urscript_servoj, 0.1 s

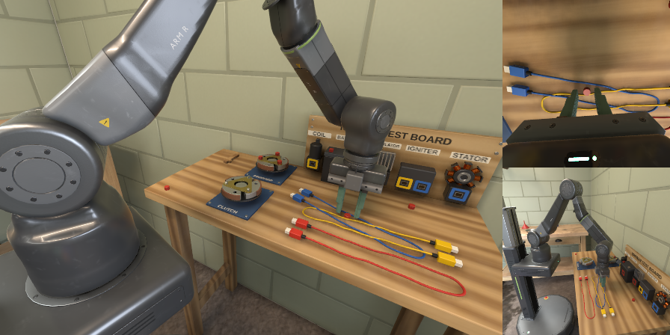R joints 19 52 84 0 44 -33, 535 -236 25, 0 0 -100, 23 -97 0, 30. Torso joints 475. Camera 39 -382 354, 66 62 -43, 69 -72 1
servoj([0.3386, 0.9041, 1.4593, 0.0023, 0.7744, -0.5759])
rq_move(185)
set_torso([0.475])

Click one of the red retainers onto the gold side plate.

servoj([0.3401, 0.9156, 1.4607, 0.0024, 0.7612, -0.5773])
